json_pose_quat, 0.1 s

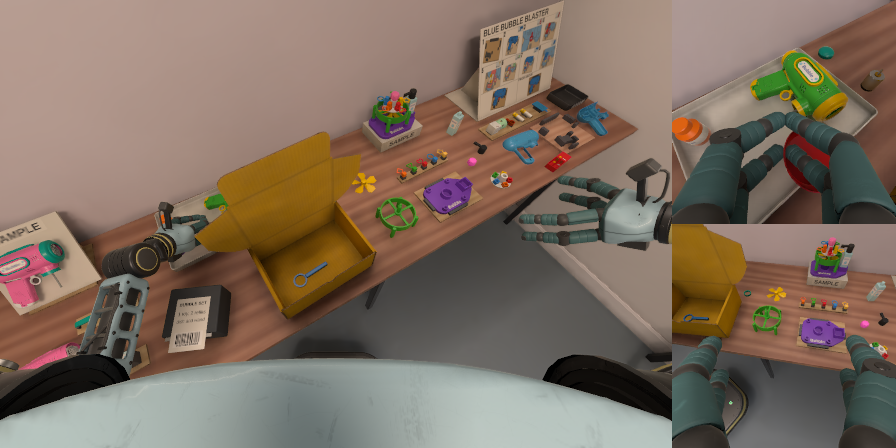R 386 -384 307, 59 49 -64, 64 -77 0, 112, tips 19 -66 131, 19 66 131, -19 66 131, -19 -66 131. L 474 363 93, 75 -9 -65, -12 -99 0, 0, tips 19 7 131, 19 -6 131, -19 -7 131, -19 9 131. Base. Head 0 60. Camera 119 -1 711, 50 0 -87, 0 -100 0
{"right": {"position": [0.386, -0.384, 0.307], "rotation": [0.144, -0.851, -0.310, -0.399], "gripper": 0.112, "thumb": [0.019, -0.066, 0.131], "index": [0.019, 0.066, 0.131], "middle": [-0.019, 0.066, 0.131], "ring": [-0.019, -0.066, 0.131]}, "left": {"position": [0.474, 0.363, 0.093], "rotation": [0.026, 0.908, -0.054, 0.415], "gripper": 0.000, "thumb": [0.019, 0.007, 0.131], "index": [0.019, -0.006, 0.131], "middle": [-0.019, -0.007, 0.131], "ring": [-0.019, 0.009, 0.131]}, "base": [0.000, 0.000, 0.000], "head": [0.001, 1.045]}

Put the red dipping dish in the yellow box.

{"right": {"rotation": [0.143, -0.851, -0.310, -0.400]}, "left": {"position": [0.420, 0.362, 0.119], "rotation": [0.053, 0.909, -0.122, 0.396], "thumb": [0.019, 0.005, 0.129], "index": [0.019, -0.002, 0.129], "middle": [-0.019, -0.002, 0.129], "ring": [-0.019, 0.004, 0.129]}}
